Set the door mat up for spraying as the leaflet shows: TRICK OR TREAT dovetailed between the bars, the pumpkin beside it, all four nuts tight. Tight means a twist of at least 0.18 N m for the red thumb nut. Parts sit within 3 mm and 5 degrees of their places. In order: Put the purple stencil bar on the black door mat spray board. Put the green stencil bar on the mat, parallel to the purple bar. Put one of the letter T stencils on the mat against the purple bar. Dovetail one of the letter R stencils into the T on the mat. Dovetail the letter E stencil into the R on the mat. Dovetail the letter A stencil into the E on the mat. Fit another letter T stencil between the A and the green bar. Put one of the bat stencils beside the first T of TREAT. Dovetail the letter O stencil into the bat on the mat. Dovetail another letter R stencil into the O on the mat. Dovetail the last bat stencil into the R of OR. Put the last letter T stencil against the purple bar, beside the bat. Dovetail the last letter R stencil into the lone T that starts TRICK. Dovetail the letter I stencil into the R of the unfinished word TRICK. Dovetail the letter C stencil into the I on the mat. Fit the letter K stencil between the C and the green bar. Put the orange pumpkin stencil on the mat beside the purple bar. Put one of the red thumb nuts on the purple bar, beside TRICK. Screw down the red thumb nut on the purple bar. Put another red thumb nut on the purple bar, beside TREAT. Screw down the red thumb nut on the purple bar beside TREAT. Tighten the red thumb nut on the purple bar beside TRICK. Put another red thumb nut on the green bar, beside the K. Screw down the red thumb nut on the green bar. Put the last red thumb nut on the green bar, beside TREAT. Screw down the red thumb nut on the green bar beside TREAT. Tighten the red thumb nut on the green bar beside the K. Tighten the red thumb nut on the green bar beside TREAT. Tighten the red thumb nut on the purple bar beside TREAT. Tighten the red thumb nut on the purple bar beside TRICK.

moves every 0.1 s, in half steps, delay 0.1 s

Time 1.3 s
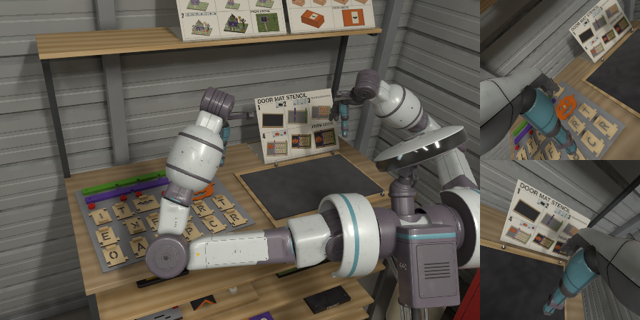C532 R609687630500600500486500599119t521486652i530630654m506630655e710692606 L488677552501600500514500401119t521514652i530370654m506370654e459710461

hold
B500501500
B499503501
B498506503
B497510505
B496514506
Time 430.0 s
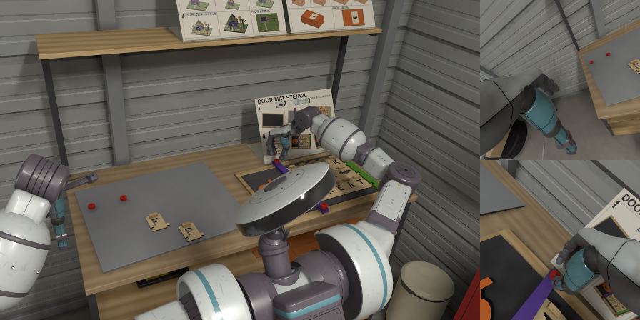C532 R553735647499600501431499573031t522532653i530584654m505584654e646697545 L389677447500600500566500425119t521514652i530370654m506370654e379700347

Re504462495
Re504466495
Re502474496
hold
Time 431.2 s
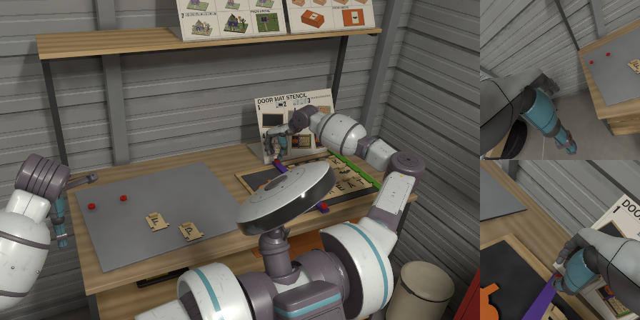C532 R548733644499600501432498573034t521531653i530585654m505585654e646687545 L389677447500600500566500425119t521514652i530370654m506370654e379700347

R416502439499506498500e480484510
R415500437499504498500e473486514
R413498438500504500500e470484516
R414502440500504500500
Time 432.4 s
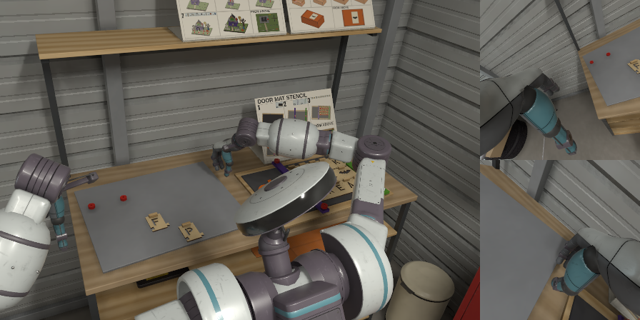C532 R491733608500600501441499581034t521531653i530585654m505585654e618678556 L389677447500600500566500425119t521514652i530370654m506370654e379700347

R402500462500506500500e410490518
R400500463500506500500e408490514
R400500463500504500500e407490510
R400498463500504500500e403490506
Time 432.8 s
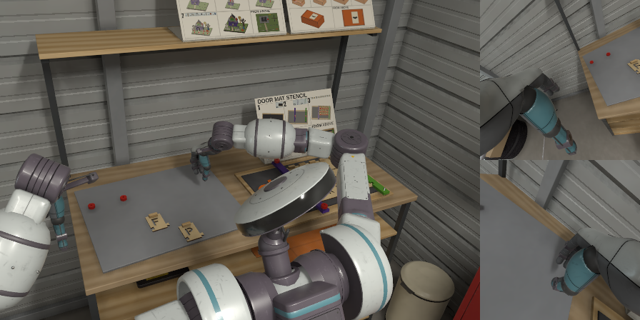C532 R469733599500600500445500583034t521530653i530585654m505585654e598676560 L389677447500600500566500425119t521514652i530370654m506370654e379700347

R400500463500506500500e402490501
R400500463e400494498
R401500464503504501500e400496493
R401500464502506499500e398494487
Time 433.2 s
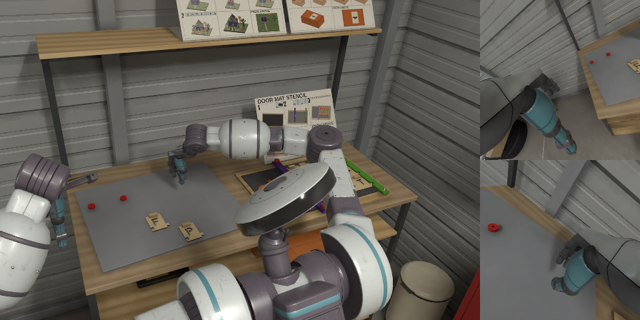C532 R447733591500600500448500585034t521530653i530585654m505585654e577674561 L389677447500600500566500425119t521514652i530370654m506370654e379700347

R401500464500506500500e399498484
R400500463501506502500e398498478
R400502463501506502500e399500473
R400498463e399502468
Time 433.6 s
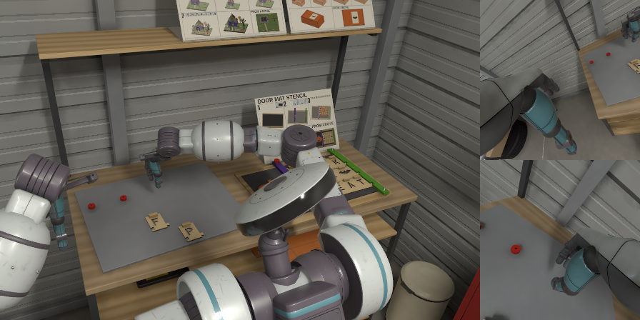C532 R426733584501600500452501587034t521530653i530585654m505585654e554673557 L389677447500600500566500425119t521514652i530370654m506370654e379700347

R403500463502504499500e400504463
R412510467503506501500e404510462
R425522473e426516468
R454530486501502502500e453518480
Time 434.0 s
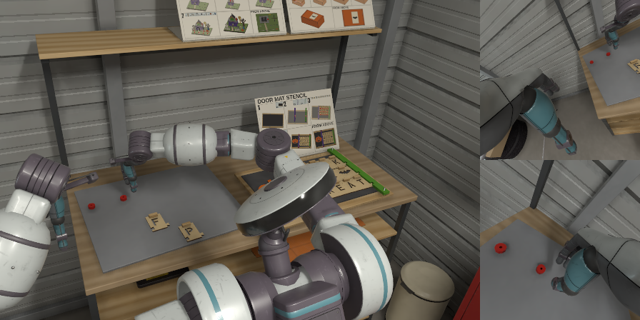C532 R405734576501600500455501589034t521530653i530585654m505585654e532675549 L389677447500600500566500425119t521514652i530370654m506370654e379700347

R484532496
R498520501
hold
hold
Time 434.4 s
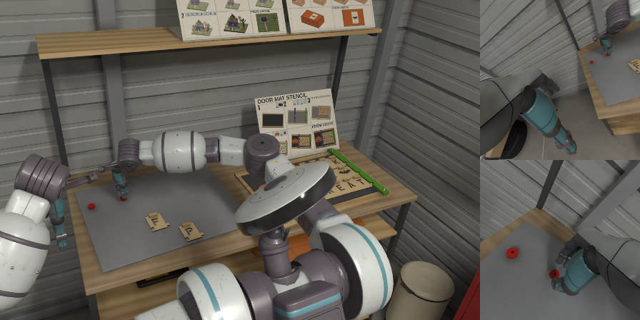C532 R398740574501600500456500590034t521530653i530585654m505585654e526678547 L389677447500600500566500425119t521514652i530370654m506370654e379700347

hold
hold
R502504499
R502510499
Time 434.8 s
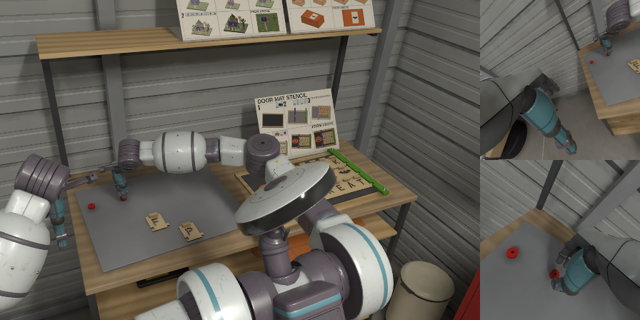C532 R398740574500600500456500590034t521530653i530585654m505585654e526678547 L389677447500600500566500425119t521514652i530370654m506370654e379700347

R500512500
R500512500
R501512497
R501512497
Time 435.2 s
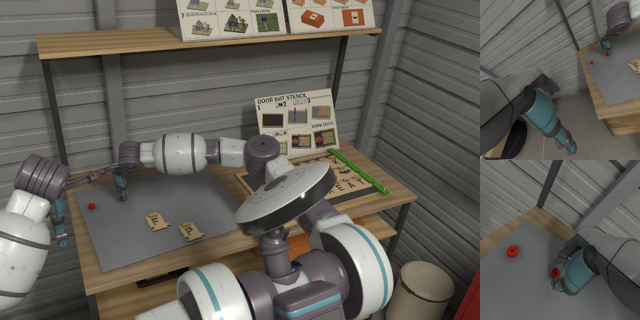C532 R399742574500600500456500590034t521530653i530585654m505585654e526679547 L389677447500600500566500425119t521514652i530370654m506370654e379700347

R500512500
R500512500
R500510500
R500510500
